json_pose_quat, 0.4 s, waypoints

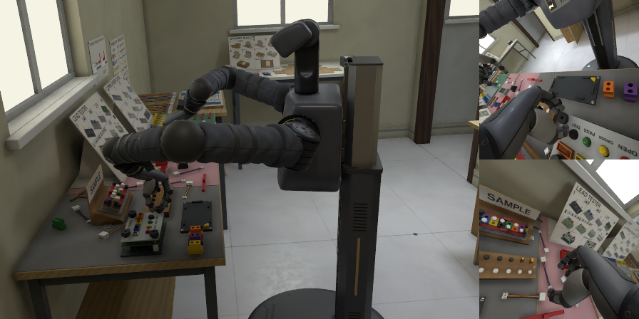R 487 -76 163, 0 0 -100, 97 -25 0, 29, tips 15 16 124, 15 78 125, 6 43 74, -10 40 66, -22 39 60. L 466 195 74, 0 1 -100, 50 87 1, 29, tips 15 -25 124, 23 -68 125, 6 -69 126, -10 -41 66, -22 -39 60. Base. Camera 10 1351 659, 17 -92 -35, -99 -17 -4
{"right": {"position": [0.487, -0.076, 0.163], "rotation": [0.000, -0.791, -0.611, 0.001], "gripper": 0.029, "thumb": [0.015, 0.016, 0.124], "index": [0.015, 0.078, 0.125], "middle": [0.006, 0.043, 0.074], "ring": [-0.010, 0.040, 0.066], "little": [-0.022, 0.039, 0.060]}, "left": {"position": [0.466, 0.195, 0.074], "rotation": [0.003, -0.259, -0.966, -0.005], "gripper": 0.029, "thumb": [0.015, -0.025, 0.124], "index": [0.023, -0.068, 0.125], "middle": [0.006, -0.069, 0.126], "ring": [-0.010, -0.041, 0.066], "little": [-0.022, -0.039, 0.060]}, "base": [0.000, 0.000, 0.000]}

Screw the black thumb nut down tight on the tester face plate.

{"right": {"position": [0.486, -0.076, 0.163], "index": [0.015, 0.077, 0.125], "middle": [0.006, 0.043, 0.073], "ring": [-0.010, 0.041, 0.065], "little": [-0.021, 0.039, 0.060]}, "left": {"position": [0.465, 0.195, 0.073], "rotation": [0.001, 0.131, -0.991, -0.002], "gripper": 0.018, "thumb": [0.015, -0.031, 0.124], "index": [0.023, -0.063, 0.125], "middle": [0.006, -0.064, 0.125], "ring": [-0.010, -0.041, 0.065], "little": [-0.021, -0.039, 0.060]}}
